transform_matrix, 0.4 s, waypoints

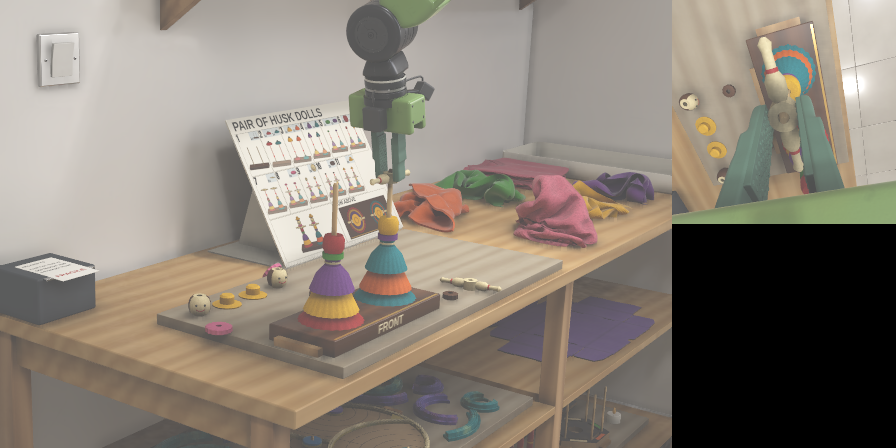R 1017 7 1036, 0 -17 -98, -100 0 0, 21. Camera 95 1469 1389, 56 -80 -24, -81 -58 3
matrix: 0.003 -1.000 0.000 1.017 -0.985 -0.003 -0.175 0.007 0.175 0.001 -0.985 1.036; gripper: 0.021

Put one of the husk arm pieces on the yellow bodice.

matrix: 0.003 -1.000 0.001 1.017 -0.985 -0.003 -0.175 0.007 0.175 0.000 -0.985 0.994; gripper: 0.015
